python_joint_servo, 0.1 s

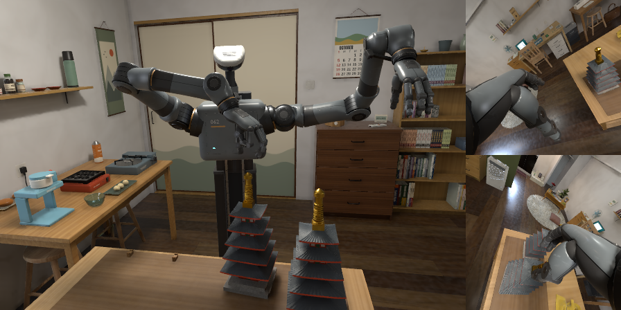R joints 122 61 -92 121 104 -46 35, 478 65 428, -2 0 -100, 60 80 -1, 54, tips 17 13 124, 27 82 125, 6 84 125, -13 40 65. L joints 27 93 17 95 90 -96 12, 496 505 545, 0 -1 -100, -100 0 0, 96, tips 17 13 122, 29 -106 123, 6 -107 125, -18 -107 121. Torso joints 692. Base. Camera 1400 45 681, -96 -3 -28, -2 100 -4
right.servo_j([2.126, 1.060, -1.597, 2.112, 1.816, -0.805, 0.615])
right.gripper.move(0.054)
right.move_thumb(0.017, 0.013, 0.124)
right.move_index(0.027, 0.082, 0.125)
right.move_middle(0.006, 0.084, 0.125)
right.move_ring(-0.013, 0.040, 0.065)
left.servo_j([0.474, 1.617, 0.295, 1.650, 1.573, -1.679, 0.217])
left.gripper.move(0.096)
left.move_thumb(0.017, 0.013, 0.122)
left.move_index(0.029, -0.106, 0.123)
left.move_middle(0.006, -0.107, 0.125)
left.move_ring(-0.018, -0.107, 0.121)
torso.move(0.692)
base.move(0.000, 0.000, 0.000)

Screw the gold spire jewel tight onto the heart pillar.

right.servo_j([2.183, 1.089, -1.573, 2.230, 1.804, -0.814, 0.741])
right.gripper.move(0.060)
right.move_thumb(0.016, 0.008, 0.124)
right.move_index(0.027, 0.085, 0.125)
right.move_middle(0.006, 0.085, 0.124)
right.move_ring(-0.013, 0.040, 0.066)
left.servo_j([0.470, 1.615, 0.298, 1.653, 1.571, -1.678, 0.218])
torso.move(0.693)
